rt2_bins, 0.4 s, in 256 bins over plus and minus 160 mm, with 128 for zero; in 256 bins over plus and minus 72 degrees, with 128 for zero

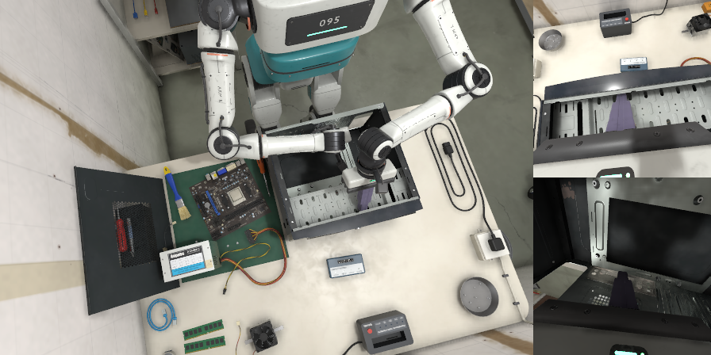R 282 24 748, -34 16 -93, 1 -99 -17, 0. L 558 37 884, 47 0 -88, 0 -100 0, 0. Base. Camera 608 -260 1802, -22 5 -97, 25 97 -1

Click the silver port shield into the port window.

0 121 128 128 128 128 128 255 132 128 127 128 128 128 254 128 128 128
